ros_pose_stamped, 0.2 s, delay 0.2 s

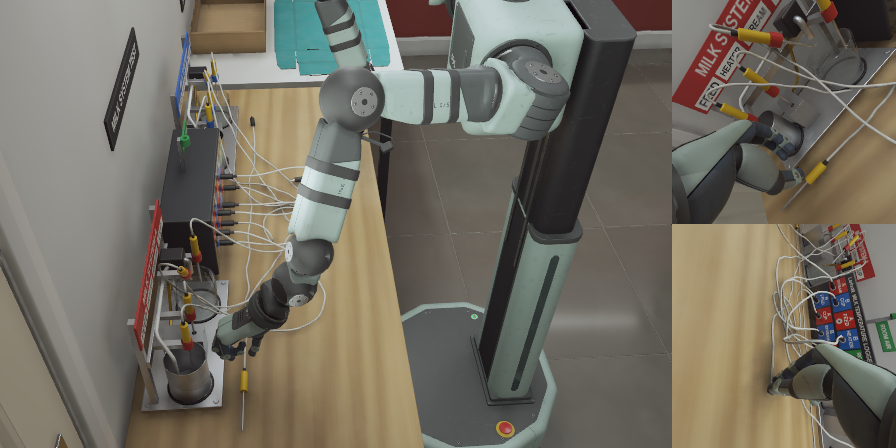R 372 -154 15, 23 -25 -94, 77 64 2, 0, tips 14 35 106, 15 46 106, 6 38 53, -8 36 47. L 538 391 82, -1 1 -100, -100 2 2, 21, tips 13 -23 104, 20 -57 105, 5 -56 105, -9 -33 55. Base. Camera 437 1113 1039, -6 -73 -68, -100 7 1
right_pose: {position: {x: 0.3722, y: -0.1542, z: 0.0145}, orientation: {x: 0.418, y: 0.891, z: -0.066, w: 0.163}}
right_gripper: {position: 0.0000}
right_thumb: {thumb_x: 0.0141, thumb_y: 0.0352, thumb_z: 0.1058}
right_index: {index_x: 0.0150, index_y: 0.0460, index_z: 0.1063}
right_middle: {middle_x: 0.0056, middle_y: 0.0380, middle_z: 0.0530}
right_ring: {ring_x: -0.0081, ring_y: 0.0357, ring_z: 0.0468}
left_pose: {position: {x: 0.5384, y: 0.3907, z: 0.0820}, orientation: {x: 0.702, y: -0.712, z: -0.008, w: 0.002}}
left_gripper: {position: 0.0213}
left_thumb: {thumb_x: 0.0127, thumb_y: -0.0226, thumb_z: 0.1044}
left_index: {index_x: 0.0203, index_y: -0.0565, index_z: 0.1051}
left_middle: {middle_x: 0.0051, middle_y: -0.0563, middle_z: 0.1050}
left_ring: {ring_x: -0.0087, ring_y: -0.0334, ring_z: 0.0549}
base: {forward: 0.0000, left: 0.0000, turn_left: 0.000}

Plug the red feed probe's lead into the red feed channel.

right_pose: {position: {x: 0.3537, y: -0.1622, z: 0.0143}, orientation: {x: 0.346, y: 0.922, z: -0.051, w: 0.165}}
right_thumb: {thumb_x: 0.0140, thumb_y: 0.0541, thumb_z: 0.0986}
right_index: {index_x: 0.0166, index_y: 0.0261, index_z: 0.0987}
right_middle: {middle_x: 0.0056, middle_y: 0.0380, middle_z: 0.0529}
right_ring: {ring_x: -0.0081, ring_y: 0.0350, ring_z: 0.0475}
left_pose: {position: {x: 0.5384, y: 0.3910, z: 0.0818}, orientation: {x: 0.702, y: -0.712, z: -0.008, w: 0.003}}
left_gripper: {position: 0.0217}
left_thumb: {thumb_x: 0.0127, thumb_y: -0.0224, thumb_z: 0.1043}
left_index: {index_x: 0.0207, index_y: -0.0561, index_z: 0.1052}
left_middle: {middle_x: 0.0050, middle_y: -0.0563, middle_z: 0.1051}
left_ring: {ring_x: -0.0087, ring_y: -0.0338, ring_z: 0.0545}
base: {forward: 0.0001, left: 0.0000, turn_left: 0.000}
